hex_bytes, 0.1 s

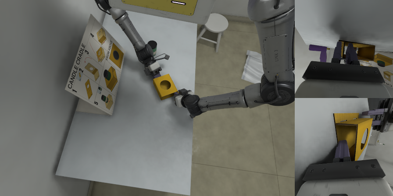R 85 941 535, 47 56 -68, 32 -83 -46, 0. L 184 927 443, -27 71 65, -93 -1 -37, 16. Base. Camera 955, 2 91 41, 100 -2 0

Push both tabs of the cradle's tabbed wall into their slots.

7FE81D7EF800800800FFF8008037E4800800800D44800800800
